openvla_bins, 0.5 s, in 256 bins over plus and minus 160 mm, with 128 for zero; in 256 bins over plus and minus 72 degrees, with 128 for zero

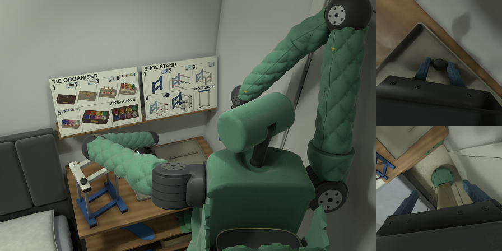R 192 49 1527, -7 77 64, 100 3 7, 110. L -290 179 2189, -41 50 76, 61 -47 63, 43. Base. Camera 1579, 7 -77 -64

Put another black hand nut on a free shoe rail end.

128 128 128 128 128 128 255 128 131 130 128 128 128 6 128 128 128
